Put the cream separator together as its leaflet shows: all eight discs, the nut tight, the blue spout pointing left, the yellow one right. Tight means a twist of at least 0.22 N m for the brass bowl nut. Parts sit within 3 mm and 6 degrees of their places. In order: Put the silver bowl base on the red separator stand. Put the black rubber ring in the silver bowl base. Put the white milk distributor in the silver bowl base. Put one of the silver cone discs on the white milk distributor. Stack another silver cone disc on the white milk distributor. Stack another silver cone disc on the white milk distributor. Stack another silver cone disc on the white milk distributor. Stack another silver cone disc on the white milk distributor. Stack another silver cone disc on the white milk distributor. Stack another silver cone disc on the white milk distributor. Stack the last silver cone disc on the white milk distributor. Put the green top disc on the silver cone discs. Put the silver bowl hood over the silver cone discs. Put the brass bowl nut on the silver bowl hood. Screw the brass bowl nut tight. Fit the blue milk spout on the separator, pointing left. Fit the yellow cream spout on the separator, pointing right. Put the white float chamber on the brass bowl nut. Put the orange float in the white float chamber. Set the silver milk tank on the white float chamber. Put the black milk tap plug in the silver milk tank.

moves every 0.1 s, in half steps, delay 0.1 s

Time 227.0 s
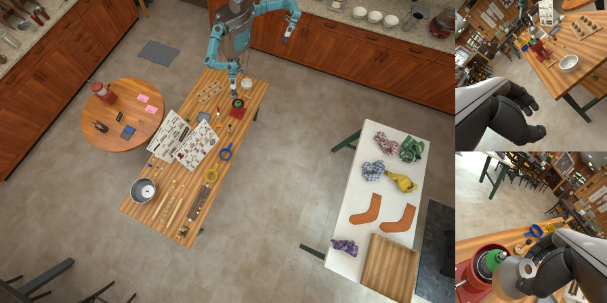C572 R506866508500600501499501400032t515524624i523571625m506572625e451847575 L628857642500600500538500592027t515474624i524432625m506432625e637827732

R548500448498484500500
R526506470
R509504490498496500500
hold
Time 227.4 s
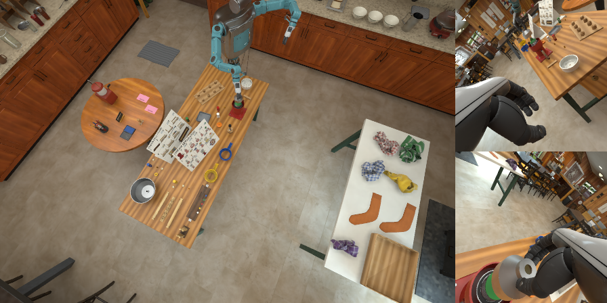C572 R514865499500600501508501400032t515524624i523571625m506572625e465842573 L629857642500600500538500592027t515474624i524432625m506432625e637827732

hold
hold
R500520500e492506500
R500542502e487516501
